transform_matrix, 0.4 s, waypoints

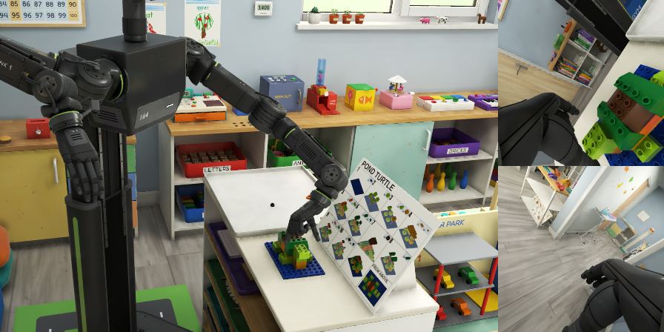R 278 -442 420, -1 0 -100, 92 -39 -1, 81, tips 13 -10 103, 18 89 104, 3 90 105, -11 90 102, -24 88 86. L 542 113 96, 19 -21 -96, 74 67 0, 60, tips 13 10 103, 13 -88 104, 5 -37 66, -8 -34 55, -18 -33 50. Base. Camera 1008 -1177 910, -41 82 -40, 88 47 5
right matrix: 0.389 0.921 -0.006 0.278 0.921 -0.389 0.000 -0.442 -0.002 -0.006 -1.000 0.420; gripper: 0.081; thumb: 0.013 -0.010 0.103; index: 0.018 0.089 0.104; middle: 0.003 0.090 0.105; ring: -0.011 0.090 0.102; little: -0.024 0.088 0.086
left matrix: -0.640 0.744 0.191 0.542 0.715 0.668 -0.206 0.113 -0.281 0.005 -0.960 0.096; gripper: 0.060; thumb: 0.013 0.010 0.103; index: 0.013 -0.088 0.104; middle: 0.005 -0.037 0.066; ring: -0.008 -0.034 0.055; little: -0.018 -0.033 0.050
base: 0.000 0.000 0.000

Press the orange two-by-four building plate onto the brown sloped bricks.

right matrix: 0.389 0.921 -0.006 0.278 0.921 -0.389 0.000 -0.442 -0.002 -0.005 -1.000 0.420
left matrix: -0.711 0.676 0.195 0.539 0.653 0.737 -0.175 0.123 -0.262 0.003 -0.965 0.100; gripper: 0.047; thumb: 0.013 0.001 0.102; index: 0.013 -0.077 0.100; middle: 0.005 -0.036 0.063; little: -0.017 -0.033 0.050
